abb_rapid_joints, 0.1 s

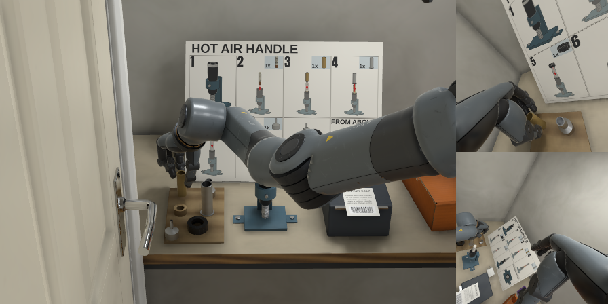R joints 91 59 -53 107 -105 95 -115, 504 -38 476, 0 0 -100, 100 0 0, 96, tips 17 -13 122, 29 106 123, 6 107 125, -18 107 121. L joints 47 27 -43 46 35 -39 27, 762 260 56, 4 0 -100, -100 2 -4, 26, tips 17 -25 124, 25 -68 124, 6 -68 125, -13 -40 66. Torso joints 764. Camera -388 891 909, 72 -46 -52, -54 -84 -1
T_ROB_R: MoveAbsJ [91.5,58.9,-53.3,106.6,-105.3,95.3,-115.2], vmax, fine, tool0;
T_ROB_R: g_MoveTo 96.0;
T_ROB_R: Set_thumb [16.9,-12.7,121.9];
T_ROB_R: Set_index [29.1,106.0,123.5];
T_ROB_R: Set_middle [5.6,107.0,124.6];
T_ROB_R: Set_ring [-18.0,106.8,121.1];
T_ROB_L: MoveAbsJ [46.8,27.1,-42.8,45.8,35.2,-38.9,26.9], vmax, fine, tool0;
T_ROB_L: g_MoveTo 25.9;
T_ROB_L: Set_thumb [17.0,-25.3,123.5];
T_ROB_L: Set_index [25.4,-67.6,124.4];
T_ROB_L: Set_middle [5.6,-67.9,124.5];
T_ROB_L: Set_ring [-13.1,-40.0,66.2];
Set_torso [764.3];

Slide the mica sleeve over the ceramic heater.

T_ROB_L: MoveAbsJ [46.8,27.1,-42.8,45.8,35.2,-39.0,26.9], vmax, fine, tool0;
T_ROB_L: g_MoveTo 16.5;
T_ROB_L: Set_thumb [17.0,-30.2,123.5];
T_ROB_L: Set_index [25.4,-63.7,124.4];
T_ROB_L: Set_middle [5.6,-63.1,124.5];
T_ROB_L: Set_ring [-13.2,-40.0,66.3];
